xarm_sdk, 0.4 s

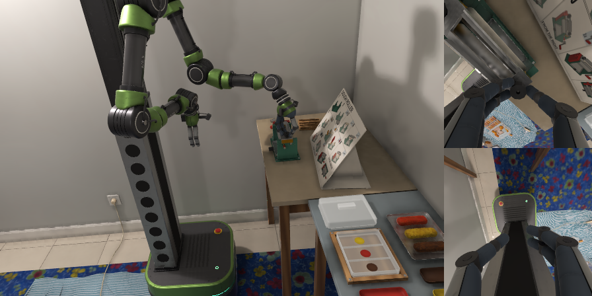R 145 -16 962, -1 -4 -100, 0 -100 4, 28, tips 0 -24 146, 12 22 147, -12 22 147. L 555 17 940, 0 1 -100, 68 -74 -1, 20, tips 0 20 146, 12 -15 147, -12 -18 147. Base. Camera 362 -1308 1659, -7 86 -50, 99 1 -12
right.set_servo_cartesian([145.3, -16.0, 961.9, 178.0, 0.5, -0.2])
right.set_gripper_position(192)
right.move_thumb(0.0, -23.5, 145.8)
right.move_index(11.5, 21.8, 146.8)
right.move_middle(-11.5, 22.3, 146.9)
left.set_servo_cartesian([555.5, 17.1, 939.5, -179.6, -0.1, 42.6])
left.set_gripper_position(133)
left.move_thumb(0.0, 20.4, 146.0)
left.move_index(11.5, -15.0, 147.0)
left.move_middle(-11.5, -18.0, 147.0)
base.move(0.0, 0.0, 0.0)

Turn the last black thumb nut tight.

right.set_servo_cartesian([145.5, -16.0, 961.9, 178.0, 0.5, -0.2])
right.set_gripper_position(193)
right.move_thumb(0.0, -23.3, 145.8)
right.move_index(11.5, 21.9, 146.8)
right.move_middle(-11.5, 22.4, 146.8)
left.set_servo_cartesian([554.5, 15.7, 938.7, -180.0, 0.0, -13.2])
left.set_gripper_position(12)
left.move_thumb(0.0, 4.0, 139.9)
left.move_index(11.5, -5.8, 142.6)
left.move_middle(-11.5, -6.1, 143.0)
base.move(0.1, 0.0, 0.0)
